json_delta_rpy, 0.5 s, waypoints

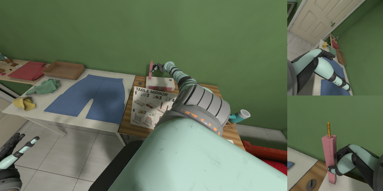R 455 -694 152, 59 41 -70, 57 -82 1, 19, tips 12 23 104, 17 54 105, 3 55 105. L 407 108 363, 48 -88 1, -84 -46 29, 81, tips 13 10 103, 18 -89 104, 3 -89 105. Base. Head -51 50. Camera 64 -62 712, 36 -50 -79, -78 -63 4

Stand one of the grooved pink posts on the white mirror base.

{"right": {"position": {"x": -0.2, "y": 0.2, "z": -12.3}, "rotation": {"roll": -0.7, "pitch": 0.6, "yaw": -0.3}, "grip": 0.05, "thumb": {"thumb_x": 2.1, "thumb_y": 19.1, "thumb_z": -6.1}, "index": {"index_x": 0.0, "index_y": -11.2, "index_z": -3.4}, "middle": {"middle_x": -0.1, "middle_y": -7.7, "middle_z": -2.9}}, "left": {"position": {"x": -0.3, "y": 0.1, "z": 0.1}, "rotation": {"roll": -0.1, "pitch": -0.1, "yaw": 0.0}}}
